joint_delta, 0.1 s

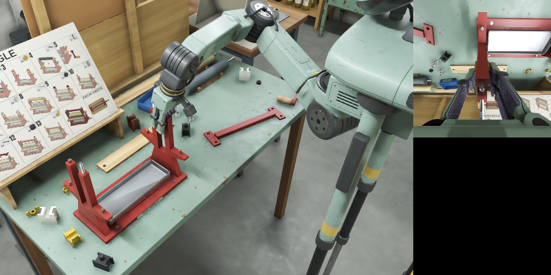R joints 19 110 -74 115 -84 98 -82, 601 281 203, 33 0 -94, -1 100 0, 27. Torso joints 618. Base. Camera -60 851 928, 49 -56 -67, -75 -66 0

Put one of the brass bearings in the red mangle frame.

R502528485561433487554497 B500500500
